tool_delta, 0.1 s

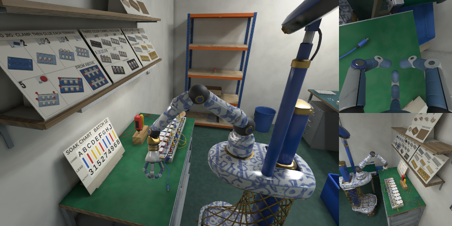R -89 737 713, 0 86 -52, -87 -26 -42, 20, tips 0 -18 133, 16 9 132, -16 9 133. Base. Camera 837, 0 43 90, 100 0 0

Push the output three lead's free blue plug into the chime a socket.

R500500500500500500501t500500500i500501500m500501500 B476466500
